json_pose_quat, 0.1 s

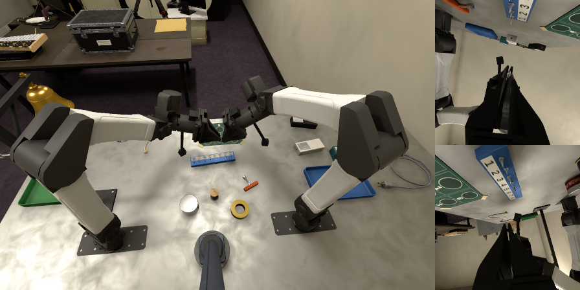R 336 -74 906, 2 79 -61, -100 6 5, 4. L 338 -46 920, -6 -97 -25, 100 -5 -5, 16. Camera -86 -7 1437, 60 -6 -80, -9 -100 0
{"right": {"position": [0.336, -0.074, 0.906], "rotation": [0.307, -0.608, 0.660, 0.318], "gripper": 0.004}, "left": {"position": [0.338, -0.046, 0.920], "rotation": [0.407, 0.561, 0.556, -0.458], "gripper": 0.016}}

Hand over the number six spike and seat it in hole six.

{"right": {"position": [0.334, -0.072, 0.912], "rotation": [0.314, -0.608, 0.652, 0.325], "gripper": 0.003}, "left": {"position": [0.336, -0.047, 0.921], "rotation": [0.404, 0.563, 0.552, -0.464]}}
